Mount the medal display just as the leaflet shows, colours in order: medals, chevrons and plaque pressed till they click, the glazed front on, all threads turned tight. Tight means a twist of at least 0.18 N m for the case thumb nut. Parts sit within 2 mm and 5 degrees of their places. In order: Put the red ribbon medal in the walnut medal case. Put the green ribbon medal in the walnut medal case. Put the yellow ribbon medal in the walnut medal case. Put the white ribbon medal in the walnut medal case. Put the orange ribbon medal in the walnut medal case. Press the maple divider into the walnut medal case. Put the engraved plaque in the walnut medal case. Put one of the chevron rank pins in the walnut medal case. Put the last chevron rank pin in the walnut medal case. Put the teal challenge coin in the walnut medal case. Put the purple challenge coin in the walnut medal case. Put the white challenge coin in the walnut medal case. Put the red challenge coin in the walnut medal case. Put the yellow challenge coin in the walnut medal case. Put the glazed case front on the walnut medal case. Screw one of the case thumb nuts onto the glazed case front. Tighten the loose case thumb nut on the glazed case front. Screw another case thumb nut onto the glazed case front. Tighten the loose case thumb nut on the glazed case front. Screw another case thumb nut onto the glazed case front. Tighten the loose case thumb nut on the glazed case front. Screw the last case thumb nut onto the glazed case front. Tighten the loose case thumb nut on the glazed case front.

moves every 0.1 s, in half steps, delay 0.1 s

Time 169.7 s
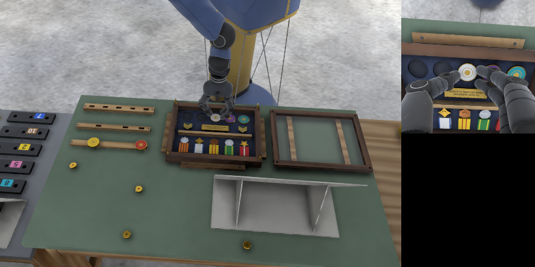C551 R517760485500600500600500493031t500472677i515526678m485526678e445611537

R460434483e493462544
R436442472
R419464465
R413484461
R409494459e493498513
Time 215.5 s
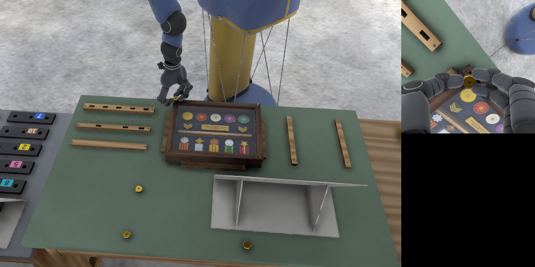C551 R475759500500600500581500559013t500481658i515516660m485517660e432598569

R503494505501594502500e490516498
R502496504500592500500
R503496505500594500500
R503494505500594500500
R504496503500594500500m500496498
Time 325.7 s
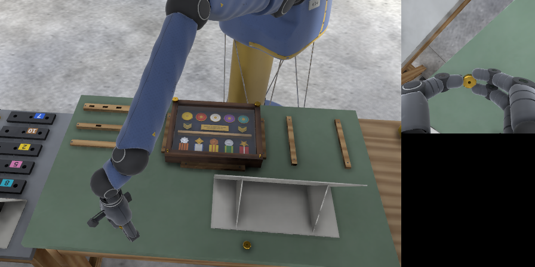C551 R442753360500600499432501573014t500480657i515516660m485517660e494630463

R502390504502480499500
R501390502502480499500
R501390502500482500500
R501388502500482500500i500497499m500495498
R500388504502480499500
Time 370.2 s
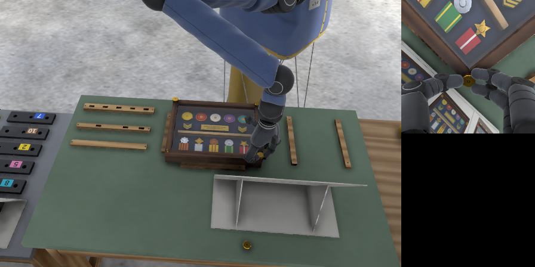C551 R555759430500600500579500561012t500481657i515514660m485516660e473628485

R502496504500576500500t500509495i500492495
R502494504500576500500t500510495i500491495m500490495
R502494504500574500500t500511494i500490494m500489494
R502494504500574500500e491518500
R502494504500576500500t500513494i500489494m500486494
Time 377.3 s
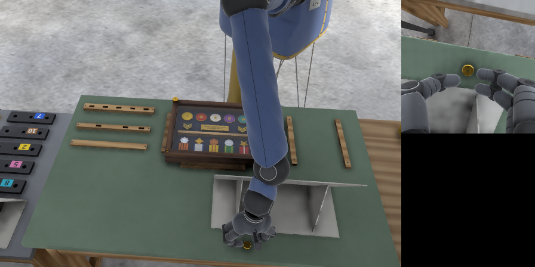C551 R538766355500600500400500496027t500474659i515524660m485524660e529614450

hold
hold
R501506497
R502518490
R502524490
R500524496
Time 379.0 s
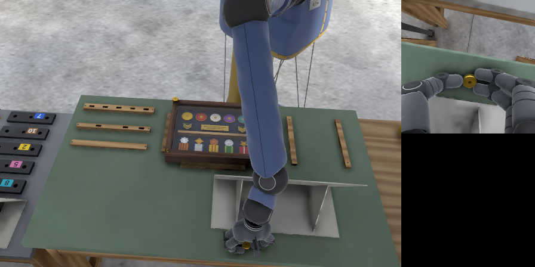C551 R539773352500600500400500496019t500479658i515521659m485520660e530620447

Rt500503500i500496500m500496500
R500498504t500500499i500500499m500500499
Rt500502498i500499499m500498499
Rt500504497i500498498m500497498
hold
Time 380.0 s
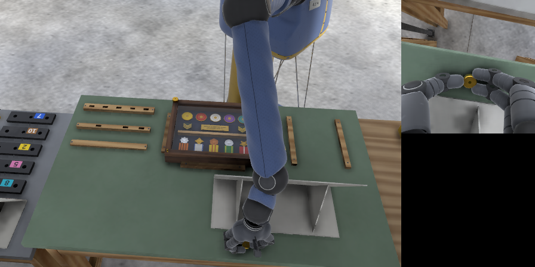C551 R539773352500600500400500496013t500481657i515517659m485517659e530620447

R496444493i500496499
R482422491
R460412491t500505498m500494497
R432426499
R410448508
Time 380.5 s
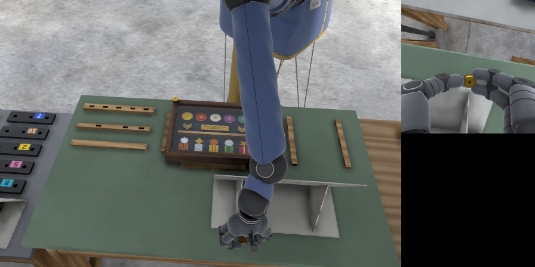C551 R532755349500600499400500496013t500481658i515516660m485517660e530612452

R399472514
R396484517e462518506
R395488522e459518508
R396486529e463514510
R405488547e462504517
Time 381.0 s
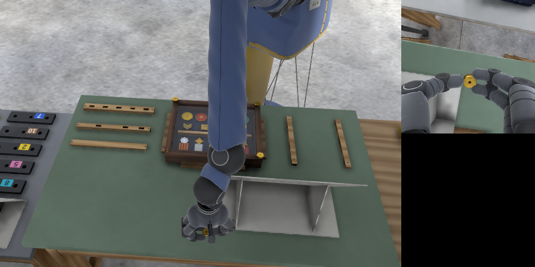C551 R504750353501600500400501496013t500481658i515516660m485517660e519609458

R417490563e458494528
R436490582e458482537
R454494598501498502500e462474544
R468496604501496502500
R478496606501496502500
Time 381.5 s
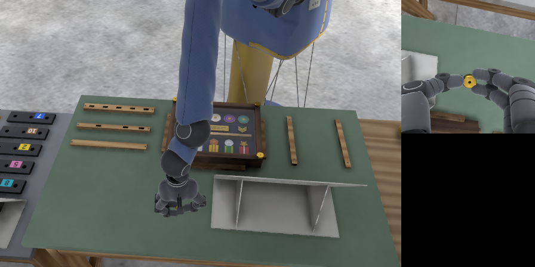C551 R485749374500600500400500495013t500481658i515516660m485517660e507601471

R481498608
R479498608502496499500
R479498608502496499500
R479498608503496501500
R479496608
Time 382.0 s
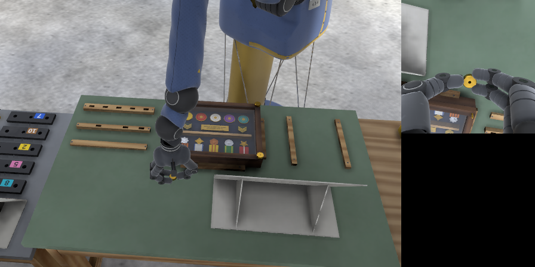C551 R479749404500600499400500491013t500481658i515516660m485517660e501589488

R479496608502498499500
R479498608502496499500
R477502604500496500500e483484545
R483504585e482492534
R489508562502498499500e486502516
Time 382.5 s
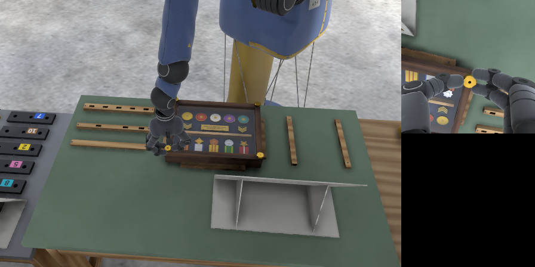C551 R473750432500600499401500488013t500481658i515516660m485517660e498579504

R492512538
R497512520
R501506511
hold
R501496502
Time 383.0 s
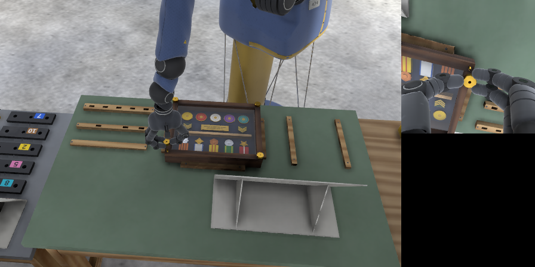C551 R471754439500600500401500488013t500481658i515516660m485517660e496579508

hold
hold
Rt500504499i500496498
hold
R501498502
hold
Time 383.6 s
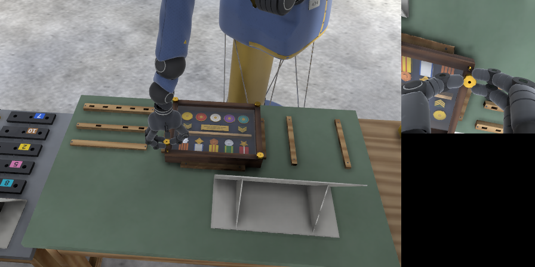C551 R471753439500600500401500488013t500481658i515516659m485516660e496579508

hold
R501496502
hold
R502500495500476500500
R504506482500432500500
R503508480500428500500
R502506490500464500500
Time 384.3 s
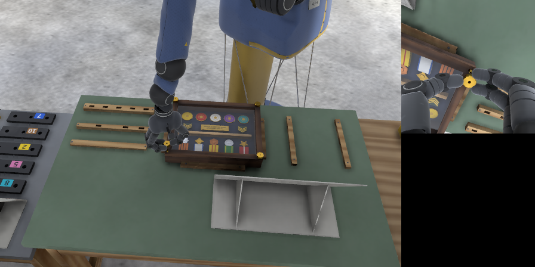C551 R472754437500600500407500464013t500481658i515516659m485516660e499579503

R500504500
R500502504
R500502504
R502504504
R501504502
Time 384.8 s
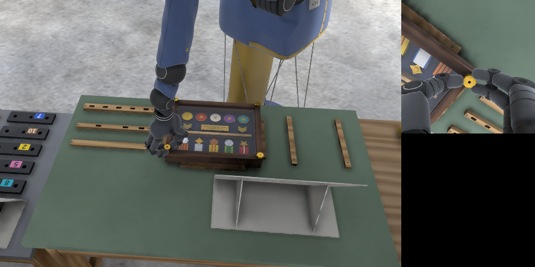C551 R472756436500600500414500450013t500481658i515516659m485516660e500580500

hold
hold
R499506503
R499512503500504500500
R499510503500508500500
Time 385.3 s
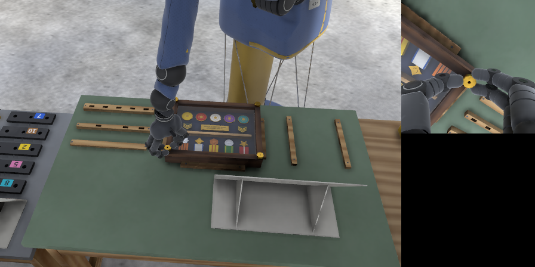C551 R472757436500600500414500450012t500481658i515515659m485516659e500581499

R499508503500516500500
R501506502500548500500
R500506500498584501500
R498506501498600501500t500506498i500498500m500497501
R501504502500604500500e443534525
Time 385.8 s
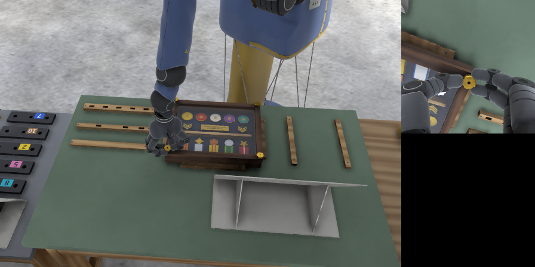C551 R472758435500600500401500485012t500481658i515515658m485515657e495583502

R501504502500604500500
R501506502500604500500
R501504502500602500500
R501504502500600500500
R501504502500600500500
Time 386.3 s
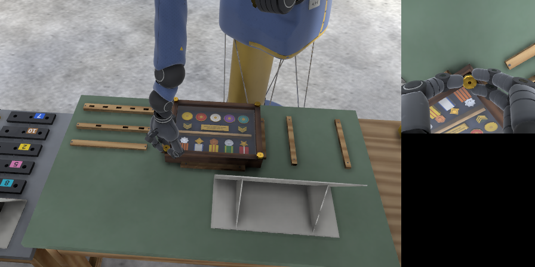C551 R471758435500600500432500574012t500481658i515516659m485516659e482589511

R503504501501600502500
R503504501501598502500
R503504501500598500500
R502504504500600500500e458544515
R502504504501600502500
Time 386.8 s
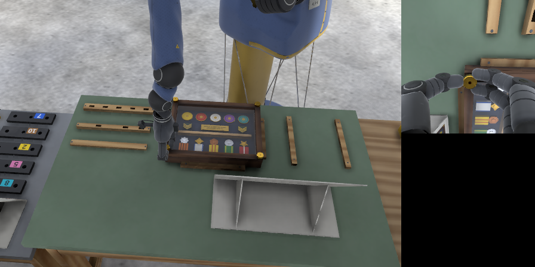C551 R470758436500600500520500598012t500482658i515516659m485516659e472596518

R501500502501598502500
R502494504500598500500t500504499i500496498m500495498
R502494504500598500500t500503499
R502496504501596502500m500496498
R504498503501596502500i500497499e471544506
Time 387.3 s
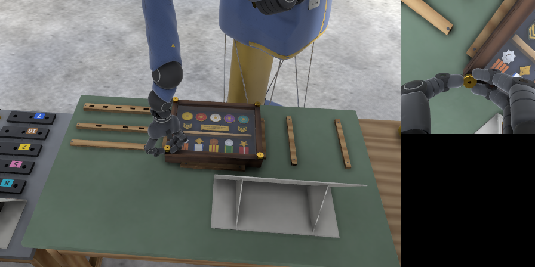C551 R470759436501600500592500540013t500481659i515516659m485516660e463604525

R504498503501598502500
R504496503500598500500
R503496501500598500500m500497498
R504498503500596500500
R505498502501596502500
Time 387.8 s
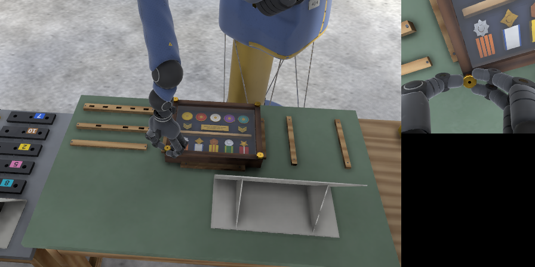C551 R471759437500600500586500450013t500481659i515516660m485516660e456614530

R504496500501598502500
R504496500500598500500e479544502
R504496500500596500500
R504498500500594500500
R504498498500592500500
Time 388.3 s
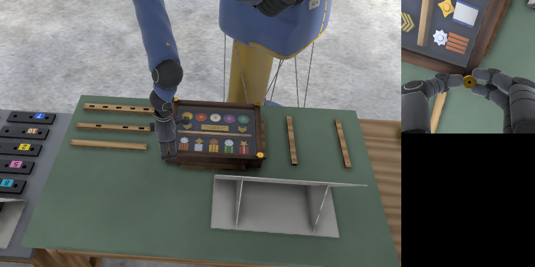C551 R471759437500600500511500401013t500481659i515516660m485516660e451623533

R504496498500592500500
R504498498501578502500
R504498498501542502500
R504498498500512500500
hold
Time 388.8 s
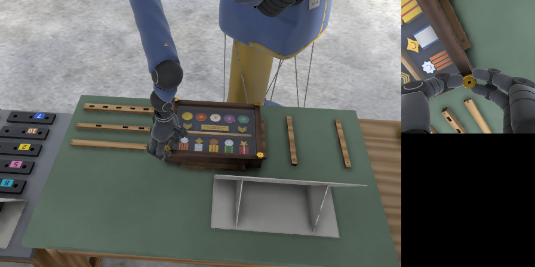C551 R472759436500600500442500418013t500481659i515516660m485516660e448629534

hold
R502496499500496500500t500503498i500499499m500498499
R500494500500486500500t500501500i500499500m500499500
R500496500500452500500t500499500i500501500m500501500e505494488
R501496502500418500500t500498500i500503500m500503500
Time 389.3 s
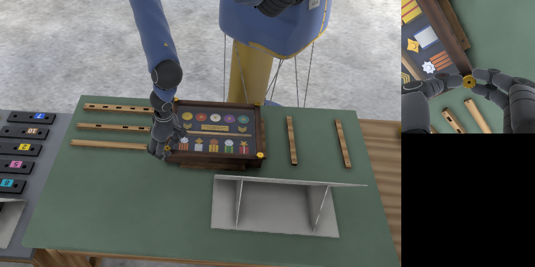C551 R471759436500600500445500416014t500480659i515516660m485516660e448629534

R501496502500404500500t500497500i500504500m500504500
R501496502500402500500t500496500i500504500m500504500
R503498501500402500500i500504500m500503500e515478481
R501498502500402500500t500499500
R501498502500402500500t500500499
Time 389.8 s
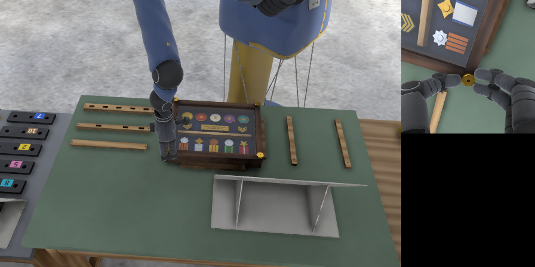C551 R471759436500600500528500404023t500475659i515521660m485521660e452621532

R501496502500404500500m500501500
R501496502499404498500t500501500
R500498500499402498500
R500498500500402500500
R500498500500404500500e519480477
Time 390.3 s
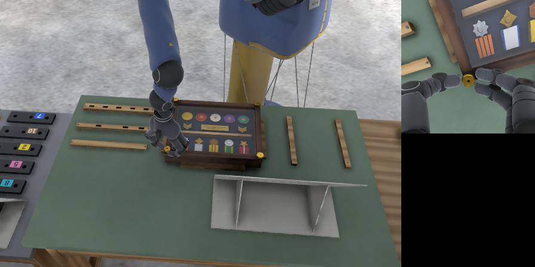C551 R471759436500600500594500467024t500476659i515522660m485522660e458612528

R501498502500404500500
R501498502499402498500
R502496499499402498500
R500496500500404500500
R501496502500404500500
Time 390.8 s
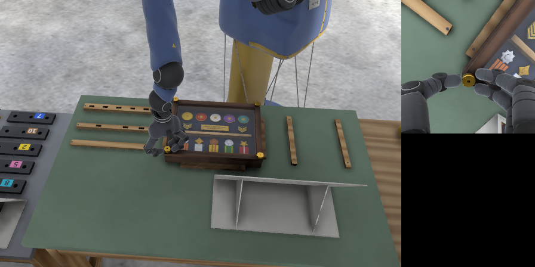C551 R471759436500600500582500557024t500476659i515522660m485522660e465603523

R503498501499402498500
R502498499497402499500e525484474
R501496502497404499500
R501496502500404500500
R503498501500402500500
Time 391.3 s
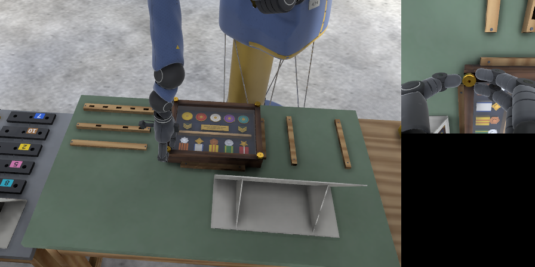C551 R471759436500600500503500600024t500476659i515522660m485522660e474595517

R504498500499402498500
R504498503499404498500e527488470
R502496504500402500500
R502496504499400498500
R504498503499398498500
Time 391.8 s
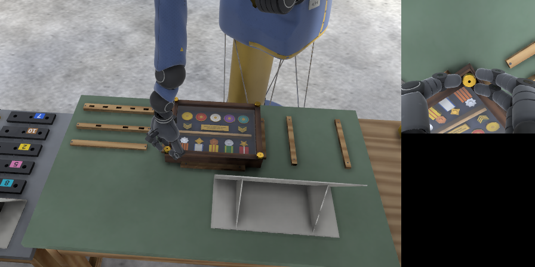C551 R471759436500600501421499561024t500476659i515522660m485522660e484588510

R502498504499398498500
R502498504500398500500e534494465
R502498504499398498500
R502496504499422498500
R499496503500464500500
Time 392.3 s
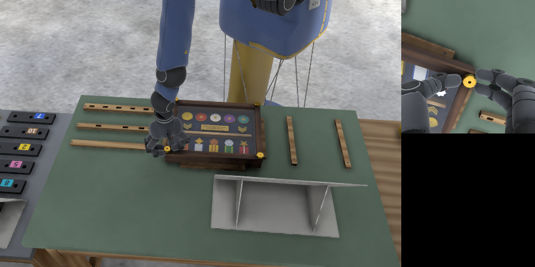C551 R472759436500600500405500468024t500476659i515522660m485522660e496583501

hold
hold
hold
R499496503t500505500i500495500m500495500
R499496503500504500500
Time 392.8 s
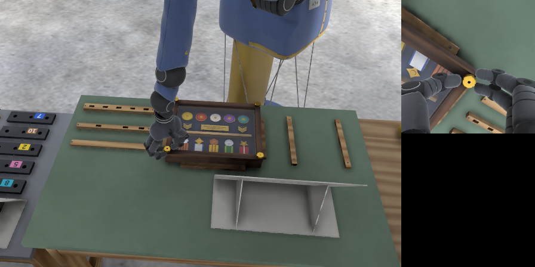C551 R472759436500600501412500453024t500476659i515522660m485522660e498582500

R499496503500506500500t500505500i500495500m500495500
R499496503498514501500t500500499i500500499m500500499
R498498501498548501500t500502498i500500499m500499499
R498498501500584500500t500504496i500498498m500497498
R500496500500598500500t500505497
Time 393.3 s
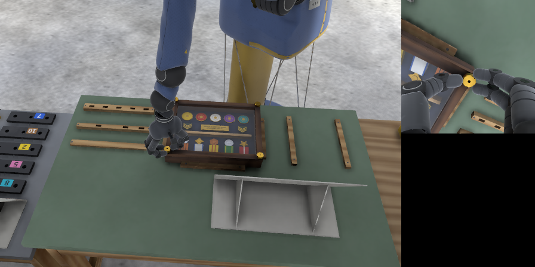C551 R471759436500600500405500470017t500479659i515518659m485519660e496582502

R498496501500602500500t500506497i500496499m500496499
R498496501500602500500
R498496501501602502500m500496499
R498496501501602502500t500507497e453534522
R499496503500602500500
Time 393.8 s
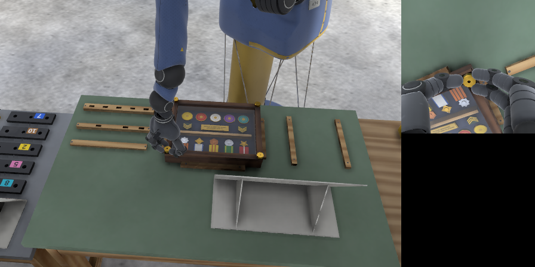C551 R471759436500600500421500561014t500480658i515516659m485517660e484588510

R499496503500602500500m500496498
R499496503501602502500i500497499m500495498
R499496503501600502500
R499496503500598500500
R500496504500596500500
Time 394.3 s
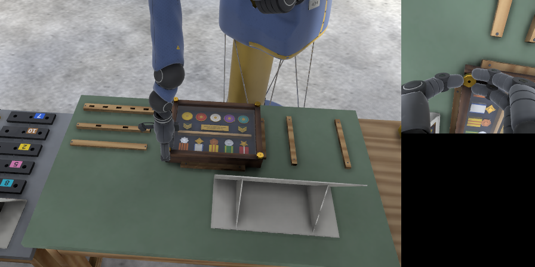C551 R471759436500600500507500600014t500480659i515515659m485517660e473595518

R500496504501596502500
R502494504501596502500e466540513
R502494504498596501500
R502496504498596501500
R502494504500596500500
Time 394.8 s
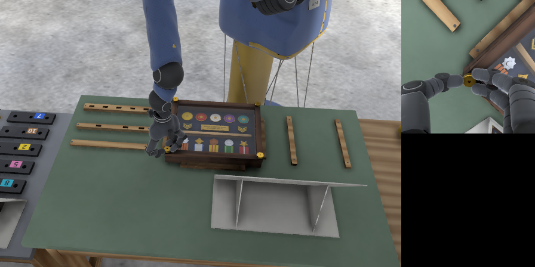C551 R470759436500600500584500554014t500480659i515515659m485517660e464604525

R503494501500596500500
R503496501501596502500
R503494501500598500500
R503494501500598500500
R503494501500596500500e478542500
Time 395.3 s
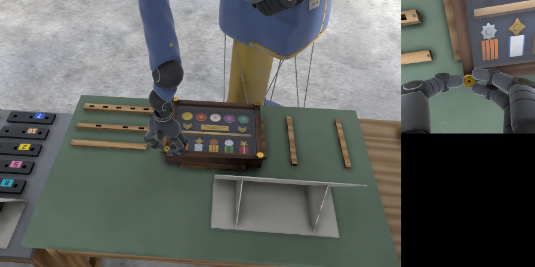C551 R471759437500600500594500465014t500481659i515516659m485517660e457612529

R504494500500596500500
R504494498500596500500
R504494498501596502500t500505498
R504494498501596502500m500496498
R503494496500596500500e481544498
